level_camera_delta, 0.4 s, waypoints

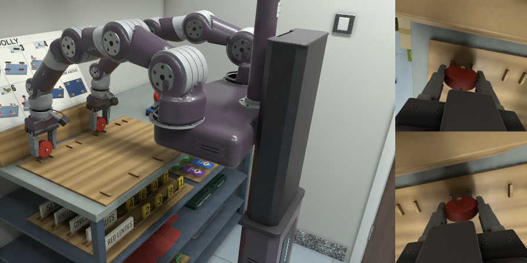R -360 581 1304, -10 99 6, 51 0 86, 59. L -492 582 1081, -9 99 5, 51 0 86, 59. Base. Camera 634, 2 42 91, 100 -5 0

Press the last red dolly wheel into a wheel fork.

R515413494500500499490 L512414493500499500490 B500500500
